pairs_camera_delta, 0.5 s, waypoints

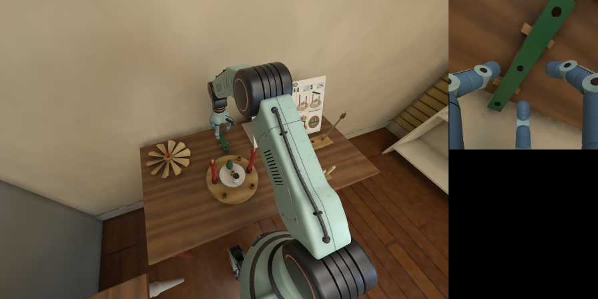R -23 -99 874, 0 58 81, -94 27 -19, 60, tips 0 -38 146, 32 19 147, -33 19 146. Base. Camera 725, 0 -58 -81

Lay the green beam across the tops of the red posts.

position x=-4 y=+25 z=+36 rotation rx=-0.4 ry=+0.3 rz=+0.4 grip=+1 thumb thumb_x=+0 thumb_y=+0 thumb_z=+0 index index_x=+0 index_y=+0 index_z=+0 middle middle_x=+0 middle_y=+0 middle_z=+0 | base forward=+0 left=+0 turn_left=+0.0
